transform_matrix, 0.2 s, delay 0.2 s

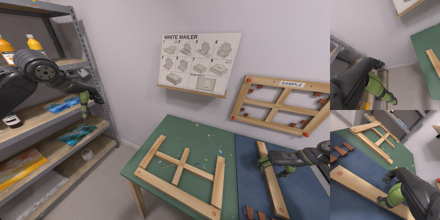R 412 -483 62, 0 0 -100, 41 91 0, 48, tips 15 15 125, 24 79 125, 7 78 125, -10 40 66, -21 39 59. L 502 329 338, 1 0 -100, -100 0 -1, 96, tips 15 12 123, 21 -106 124, 4 -106 125, -13 -107 122, -28 -104 102. Base. Camera 111 3 590, 84 4 -54, 5 -100 0
right matrix: -0.912 0.409 0.001 0.412 0.409 0.912 0.004 -0.483 0.000 0.004 -1.000 0.062; gripper: 0.048; thumb: 0.015 0.015 0.125; index: 0.024 0.079 0.125; middle: 0.007 0.078 0.125; ring: -0.010 0.040 0.066; little: -0.021 0.039 0.059
left matrix: -0.003 -1.000 0.010 0.502 -1.000 0.003 0.001 0.329 -0.001 -0.010 -1.000 0.338; gripper: 0.096; thumb: 0.015 0.012 0.123; index: 0.021 -0.106 0.124; middle: 0.004 -0.106 0.125; ring: -0.013 -0.107 0.122; little: -0.028 -0.104 0.102
base: 0.000 0.000 0.000

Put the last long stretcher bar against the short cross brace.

right matrix: -0.912 0.410 0.001 0.418 0.410 0.912 -0.004 -0.505 -0.002 -0.003 -1.000 0.055
